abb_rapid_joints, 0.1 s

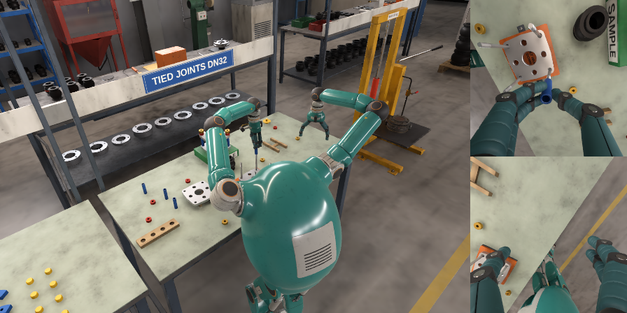R joints 29 124 -3 111 124 -86 155, 367 -412 222, 0 0 -100, -66 -75 1, 121, tips 0 -70 145, 12 68 146, -12 68 147. L joints 136 20 -96 63 -53 84 61, 474 -116 193, -5 -2 -100, 100 -8 -5, 5, tips 0 11 145, 12 -10 146, -12 -11 146. Torso joints 441. Base. Camera -786 547 1111, 76 -32 -57, -42 -90 -5
T_ROB_R: MoveAbsJ [29.1,124.1,-3.2,110.6,123.6,-86.0,155.0], vmax, fine, tool0;
T_ROB_R: g_MoveTo 120.8;
T_ROB_R: Set_thumb [0.0,-69.8,145.1];
T_ROB_R: Set_index [11.5,68.5,146.4];
T_ROB_R: Set_middle [-11.5,67.9,146.5];
T_ROB_L: MoveAbsJ [135.7,19.8,-96.4,62.9,-52.6,83.8,61.2], vmax, fine, tool0;
T_ROB_L: g_MoveTo 4.8;
T_ROB_L: Set_thumb [0.0,11.4,144.9];
T_ROB_L: Set_index [11.5,-10.3,146.0];
T_ROB_L: Set_middle [-11.5,-10.7,146.0];
Set_torso [440.7];
Set_base [0.0,0.0,0.0];

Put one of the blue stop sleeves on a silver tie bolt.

T_ROB_R: MoveAbsJ [29.2,124.1,-3.3,110.6,123.6,-86.0,155.0], vmax, fine, tool0;
T_ROB_R: g_MoveTo 120.4;
T_ROB_R: Set_thumb [0.0,-69.4,145.2];
T_ROB_R: Set_index [11.5,67.7,146.6];
T_ROB_R: Set_middle [-11.5,67.6,146.6];
T_ROB_L: MoveAbsJ [134.6,19.7,-96.6,62.8,-52.6,83.8,60.8], vmax, fine, tool0;
T_ROB_L: g_MoveTo 0.0;
T_ROB_L: Set_thumb [0.0,-3.6,137.9];
T_ROB_L: Set_index [11.5,2.7,140.0];
T_ROB_L: Set_middle [-11.5,2.4,140.0];
Set_base [-0.1,0.0,0.0];
